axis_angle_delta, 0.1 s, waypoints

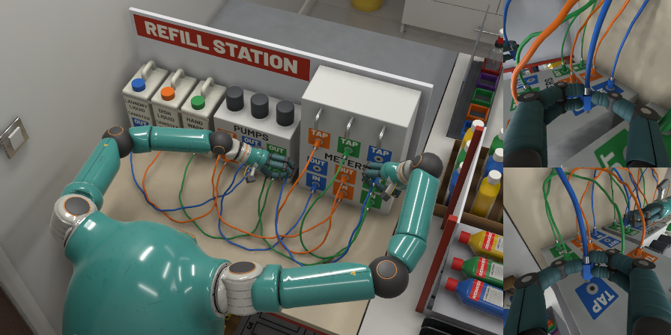R 532 -405 262, 22 56 -80, 1 82 57, 8, tips 0 -14 129, 12 9 131, -12 12 131. L 549 -155 159, 22 -85 -48, 9 51 -86, 7, tips 0 13 130, 12 -10 131, -12 -12 131. Base. Camera -555 -588 1623, 57 29 -77, 42 -91 -3

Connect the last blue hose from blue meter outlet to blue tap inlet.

right position: 2.2 1.1 -1.1; rotation: 0.19 -0.05 0.98 2.5; gripper: 0.0; thumb: 0.0 2.0 -1.4; index: 0.0 -1.8 -1.2; middle: 0.0 -1.9 -1.1
left position: 0.9 -5.5 -2.7; rotation: 0.35 0.32 0.88 3.4; gripper: 0.0; thumb: 0.0 -2.2 -1.7; index: 0.0 1.7 -1.1; middle: 0.0 2.1 -1.3
base: 0.0 0.0 0.0
